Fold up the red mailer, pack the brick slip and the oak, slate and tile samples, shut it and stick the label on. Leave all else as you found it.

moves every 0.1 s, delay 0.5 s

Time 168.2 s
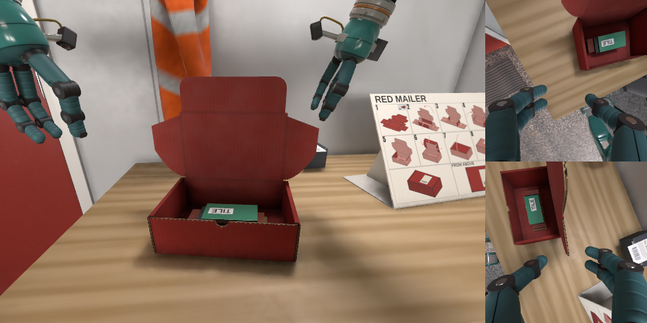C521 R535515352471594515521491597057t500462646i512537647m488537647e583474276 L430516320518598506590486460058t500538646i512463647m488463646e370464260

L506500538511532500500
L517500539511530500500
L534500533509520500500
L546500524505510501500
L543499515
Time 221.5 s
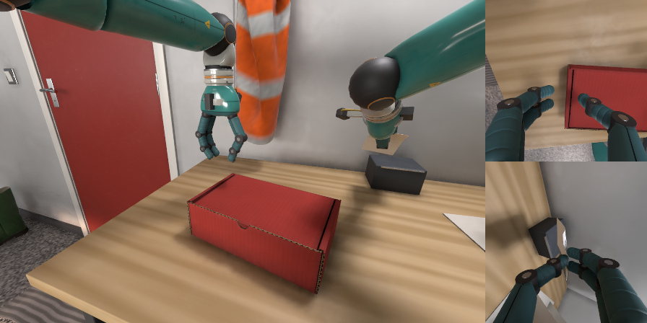C521 R579529366559546566520412543000t500496645i512509646m488508646e586466275 L484539358500600500587500450036t500527646i512474647m488474646e445475294

R487501515500496500500 L489501500500495500500 B496513479
R487500513500496500500 L489500500500496500500 B496512480
R487500512500496500500 L490500500500496500500 B497512480
R488500511500496500500 L491500500500496500500 B497512481
R488501511500496500500 L490500500500496500500 B496511481
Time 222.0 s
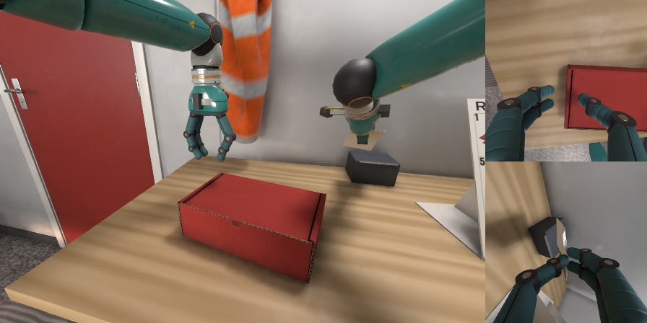C521 R572529375553546571516412545000t500496645i512509646m488508646e580469278 L478539359500600500590500457036t500527646i512474647m488474646e439475295

R488500511501496500500 L490500500500497500500 B496511482
R489500509501496500500 L492500498500497500500 B497510484
R490500509500497500500 L492500499500497500500 B497509485
R490501509500497500500t500509496m500488495 L493500500500497500500 B497509485
R491500508500497500500 L493500499500497500500 B498509486
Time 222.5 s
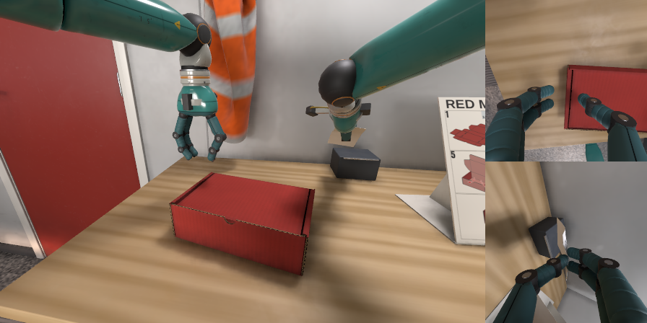C521 R564529382548546575513412546000t500496645i512509646m488508646e573471279 L472539358500600500594500465036t500527646i512474647m488474646e433475295

R491499507500497500500 L493500499500498500500 B498508487
R491500507 L494500500499498500500 B498507488
R493501506500498500500 L496500499499498500500 B498506489
R494499505500498500500 L496500499500498500500 B498505491
R494499504 L496500499500498500500 B498505492
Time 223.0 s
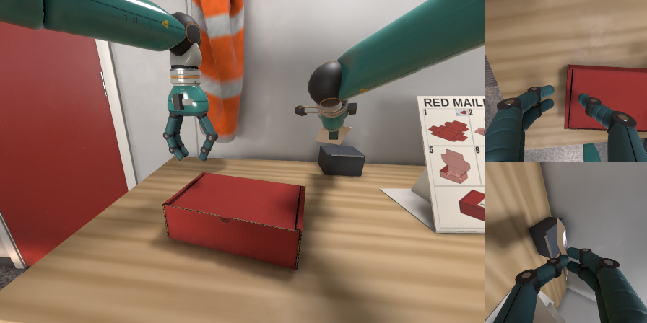C521 R558529387543546578510412546000t500496645i512509646m488507646e567474280 L467539358500600501596500470036t500527646i512474647m488474646e428475294

R495500503500499500500 L496500500 B499504493
R496500503500498500500 L497500500500499500500 B499504494
R497501503 L498500500 B499503496
R498500502 L499500499500499500500 B499502497
R498499501 B500501498
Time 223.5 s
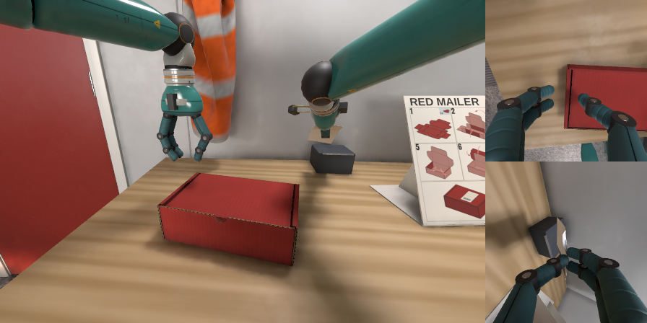C521 R554529390540546579508412547000t500495645i512509646m488507646e562476281 L464539357500600500597500474036t500527646i512474647m488474646e426475294

L499500500
hold
hold
R500500500
hold
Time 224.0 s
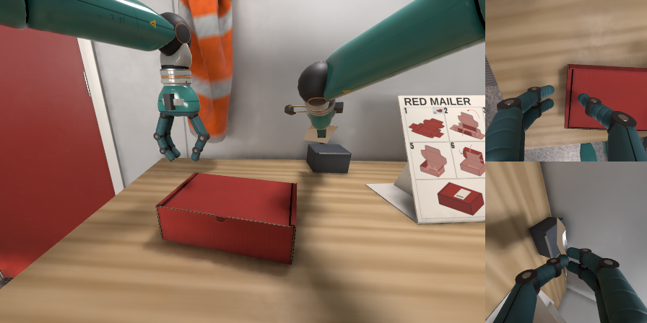C521 R552529392538546580507412547000t500495645i512509646m488507646e560477281 L463539357500600500597500476036t500527646i512474647m488474646e424475294

hold
hold
R491500492
R481499483500501500500
R471498473
R463500466500502500500
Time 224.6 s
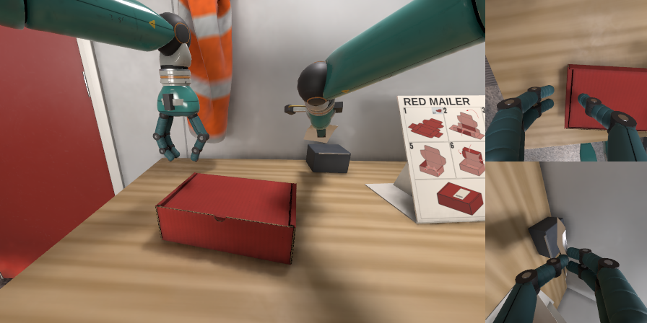C521 R552529392538546580507412547000t500495645i512509646m488507646e559477281 L463539357500600500597500476036t500527646i512474647m488474646e424475294

R459500463
R458500463499502500500
R458499463
R458499463500502500500
R458499463500502500500
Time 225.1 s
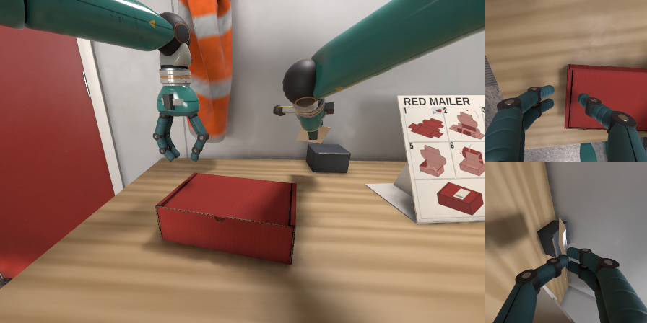C521 R542529383539546580508412547000t500495645i512509646m488507646e561473281 L463539357500600500597500476036t500527646i512474647m488474646e424475294

R458500463500502500500
R459500463500502500500
R459499463500502500500
R459499464500502499500
R460500464499502499500
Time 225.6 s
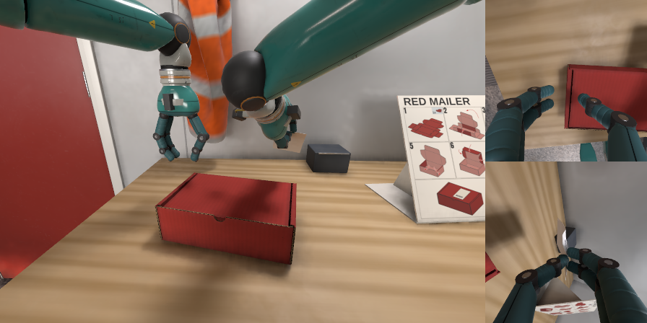C521 R520528362541546579509412546000t500495645i512509646m488507646e555469281 L463539357500600500597500476036t500527646i512474647m488474646e424475294

R468500471500502500500
R477500480e476496494
R488500490
hold
hold
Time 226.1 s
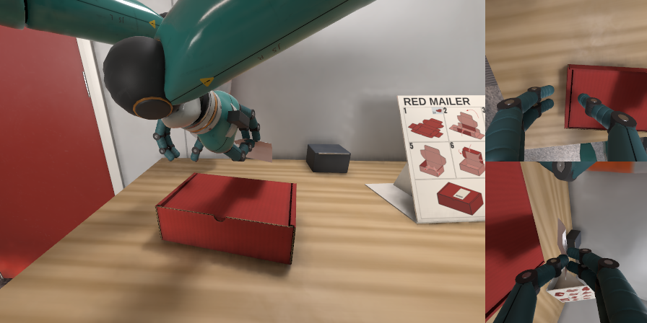C521 R497528341544545578510412546000t500495645i512509646m488507646e539469280 L463539357500600500597500476036t500527646i512474647m488474646e424475294

hold
R500512498
R500522497
R500522497
R500518498 L502500499
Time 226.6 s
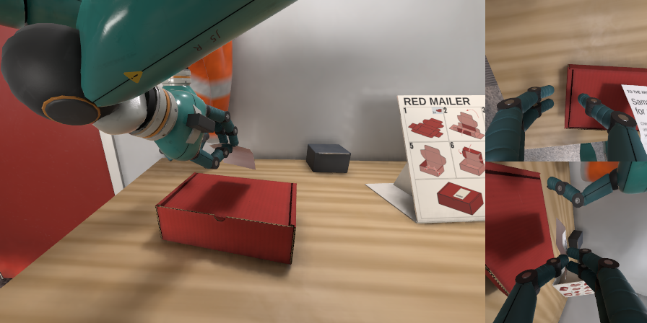C521 R489528334545545577511412545000t500495645i512509646m488507646e529468277 L463539357500600500597500476036t500527646i512474647m488474646e424475294

R499518496 L514502495
R499518494 L529504491
R498519491 L541506487
R498520490 L546507485
R498520491 L547508484
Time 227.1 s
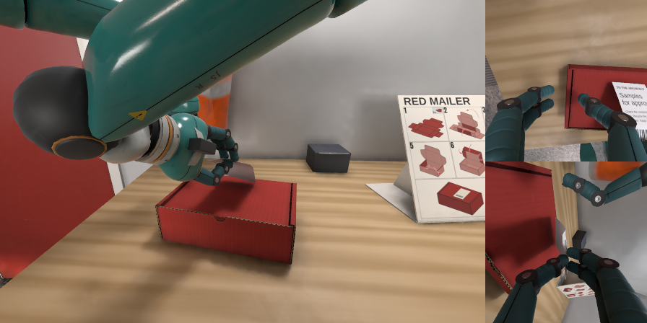C521 R489536332545545577511412545000t500495645i512509646m488507646e528472277 L463539357500600500597500476036t500527646i512474647m488474646e424475294

R498518493 L543509486
R499512496 L530515490
L513519496
L504514499500500499500
L501505500
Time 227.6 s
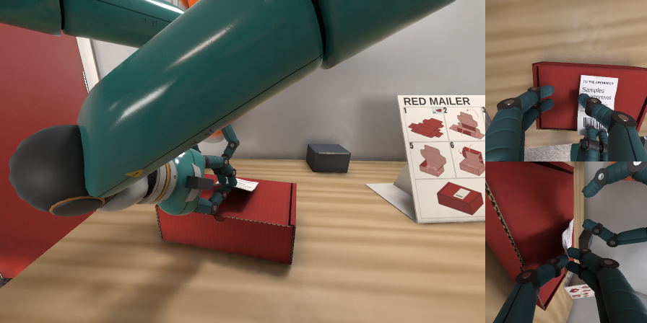C521 R488546328545545577511412545000t500495645i512509646m488507646e526479276 L482542351500600500597500476036t500527646i512474647m488474646e432476295

hold
hold
R500501500500501500500t500507497i500493497m500491496 L499505499
Rt500502499i500498499m500497499 L499510499
Rt500499500i500501500m500501500 L499511499
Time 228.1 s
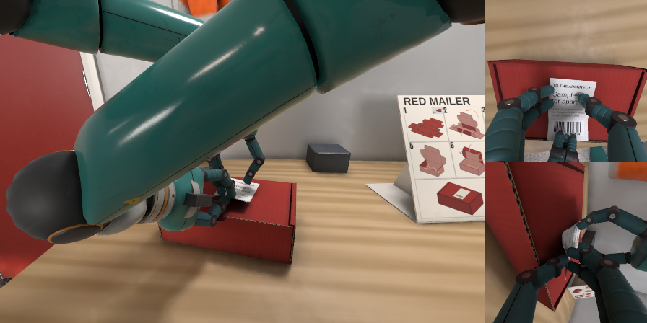C521 R488550327545545577511412545000t500495645i512509646m488507646e524483275 L493549348500600500597500476036t500527646i512474647m488474646e441480294

Rt500498500i500502500m500502500 L500510499
R499501500t500496500i500503500m500503500 L500512499t500501500
R499500500t500495500i500504500m500504500 L500513498m500501501
R499499500t500487500i500507500m500507500 L499513497
R499498500t500486500i500504500 L499513496i500500501
Rt500486500
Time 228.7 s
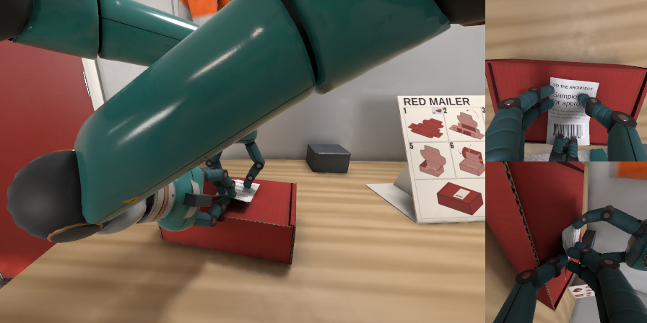C520 R488550327545545577511412545000t500495645i512510647m488508646e524483275 L493551347500600500597500476036t500526646i512474646m488474646e441482294

Rt500488500 Lt500502501
Rt500489501 Lm500501502
hold
Rt500491502 Li500500502
Rt500491502
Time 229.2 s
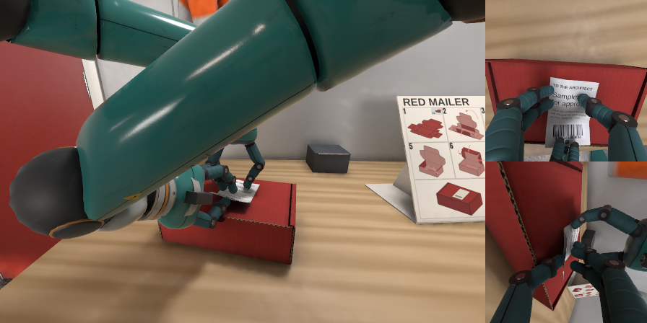C520 R488549328546545577512412545010t500488645i512516647m488514646e525482275 L493551347500600501597500477035t500526645i512474646m488474646e441482295

hold
R496502497t500491502 Lt500502501
R495501494t500492503
R494501490 Lt500503501
R494501486e493496498 Li500499501
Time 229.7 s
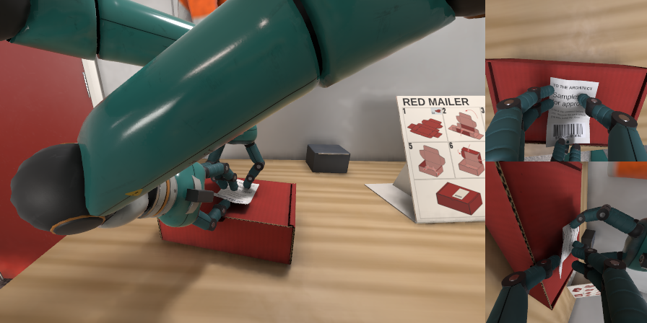C520 R488549328545546577511412546016t500483644i512516647m488516646e525482275 L492551347500600501597501477035t500526645i512474646m488474646e440482295

R492499480t500494501e490491497 Li500498501
R492498476t500495501e491492497 Lm500499502
R495498485
R499499498t500503499 Lm500499501
Rt500506498 Li500497501
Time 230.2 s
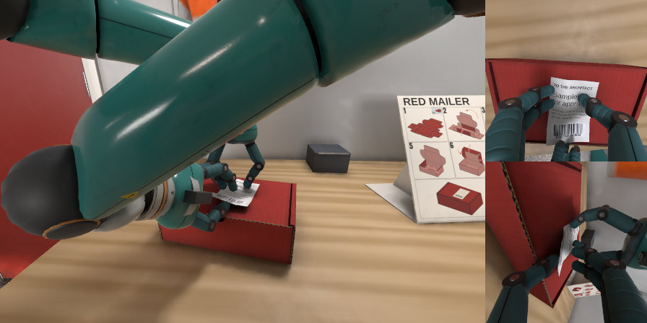C520 R488549326546545577511412545018t500481646i512516647m488516646e525482275 L492551347499600501597501476035t500527645i512475647m488475646e440482295

hold
Rt500504499
Rt500502500
R501502502 Li500497501m500499500
R501502503
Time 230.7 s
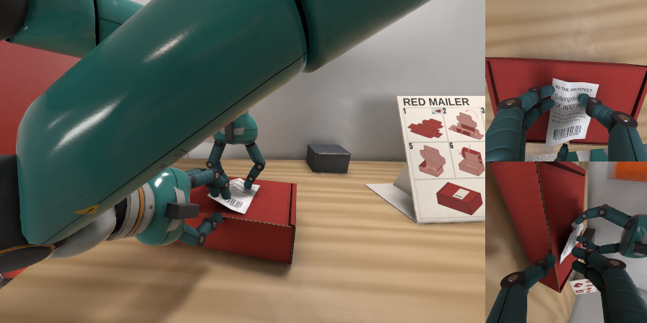C520 R485548318545545577511412545022t500477647i512516647m488516646e522479274 L493551347500600501597500476035t500527645i512475647m488475647e440482295

hold
Li500497501
hold
hold
R508494494e503485503 Lt500504502
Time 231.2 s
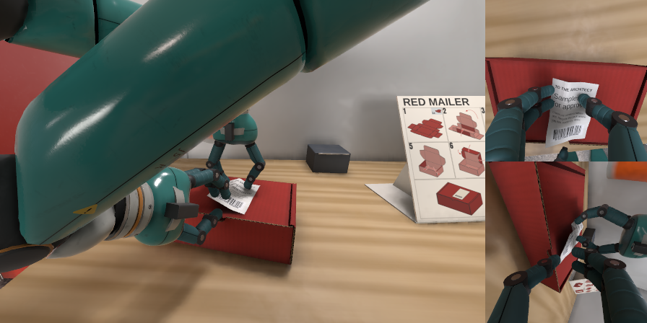C520 R485548319545545577511412545016t500483645i512516647m488516646e522479274 L493551347500600501597500476035t500527645i512474647m488474647e440482295

R518488488499500500500e511474506 L498512499
R528485487495500501500 L498509497i500497502
R535486488491500502500 L497506493
R540488489489500503500 L496506488t500504501
R541490490487501503500 L496507484i500497501
R541491492486501503500 L495507482
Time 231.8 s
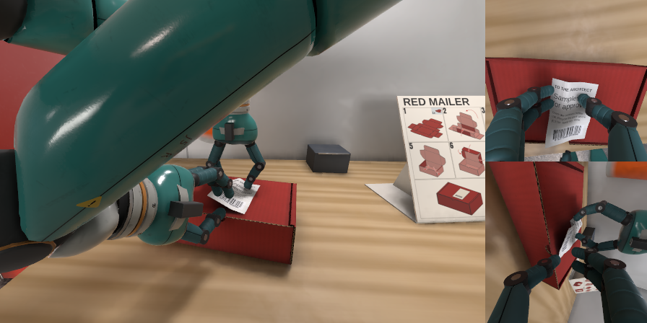C520 R488546317545545577511412545016t500483646i512516647m488516646e522477275 L493551347501600501597499476035t500526645i512474646m488474646e440482295

R539493493486500503500 L494507481t500501500m500501500
R532494494489500503500 L494507480i500498500
R523496495492500502500 L494507480t500499500
R512499498 L495506481i500499500
L495506483t500499500
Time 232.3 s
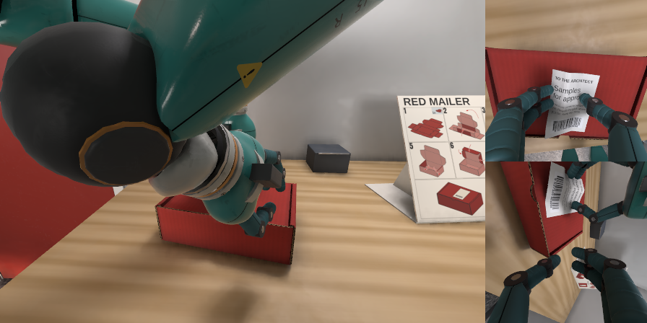C521 R508539310543561567515422561016t500483646i512516647m488516646e543462280 L492551342501600501597500476039t500529646i512473647m488473647e435482295

R500501500 L495506487
R500501500499500500500 L496506490t500499499i500501500
hold
hold
L499505498t500499500
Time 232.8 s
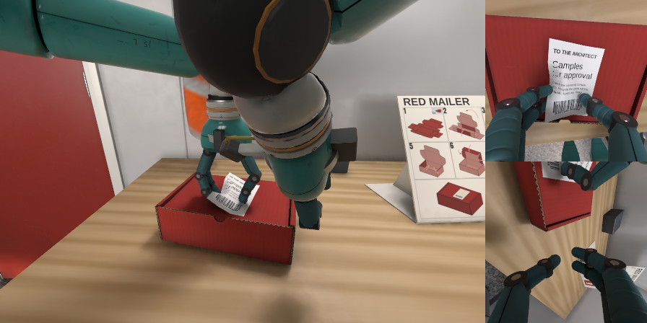C521 R521537308540571557517433572016t500483646i512516647m488516646e562455279 L489551332501600501597500476039t500529646i512472647m488474647e426481294

Li500501501
hold
L499505498t500499500
R500501499 Li500501500
hold
